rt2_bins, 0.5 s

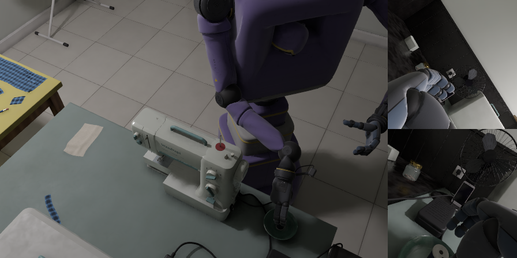R 602 -181 829, 39 -9 -92, 69 -63 36, 45, tips 17 10 105, 26 70 107, 7 70 107. L 490 65 1014, -12 -98 17, -99 14 9, 83, tips 17 11 104, 26 -92 107, 7 -92 107. Camera 1028 -543 1897, -62 13 -78, 25 97 -4

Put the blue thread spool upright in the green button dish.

0 114 137 193 128 128 128 117 128 128 128 128 128 128 128 128 128 128 128 128 128 128 128 0 128 128 128 128 128 128 128 128 128
